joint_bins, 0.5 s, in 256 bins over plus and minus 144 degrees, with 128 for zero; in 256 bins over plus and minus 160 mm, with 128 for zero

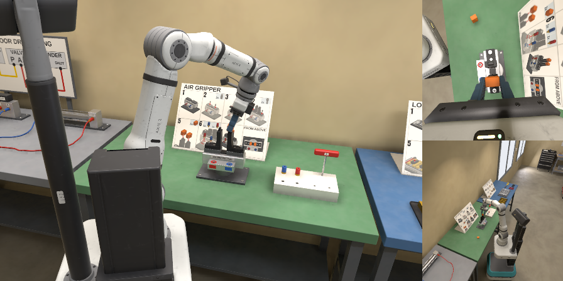R joints 56 11 102 17 78 -127, 355 -321 207, 14 30 -94, 91 -41 0, 30. Torso joints 455. Base. Camera -727 -76 678, 89 -14 -43, -15 -99 2

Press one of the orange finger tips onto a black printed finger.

128 128 128 128 128 128 1 128 128 128 128
